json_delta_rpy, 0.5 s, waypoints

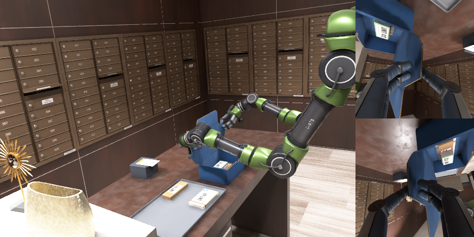R 728 -235 203, 34 74 -58, -91 42 0, 11, tips 0 -15 145, 12 14 147, -12 14 147. L 729 111 203, 33 -75 -58, 91 41 0, 11, tips 0 15 145, 12 -13 147, -12 -14 147. Base. Camera -17 1240 723, 57 -78 -26, -82 -56 -10

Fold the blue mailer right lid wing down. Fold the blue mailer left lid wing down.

{"right": {"position": {"x": -6.1, "y": 0.1, "z": -0.9}, "rotation": {"roll": 0.0, "pitch": 0.0, "yaw": -3.1}, "grip": 0.00, "thumb": {"thumb_x": 0.0, "thumb_y": 4.6, "thumb_z": 0.2}, "index": {"index_x": 0.0, "index_y": -8.4, "index_z": 0.0}, "middle": {"middle_x": 0.0, "middle_y": -5.0, "middle_z": -0.5}}, "left": {"position": {"x": -5.3, "y": -1.2, "z": -1.2}, "rotation": {"roll": 0.0, "pitch": 0.0, "yaw": 3.1}, "grip": 0.00, "thumb": {"thumb_x": 0.0, "thumb_y": -8.3, "thumb_z": -2.1}, "index": {"index_x": 0.0, "index_y": 8.1, "index_z": -1.9}, "middle": {"middle_x": 0.0, "middle_y": 7.8, "middle_z": -1.9}}, "base": {"forward": 0.1, "left": -0.1, "turn_left": 0.0}}
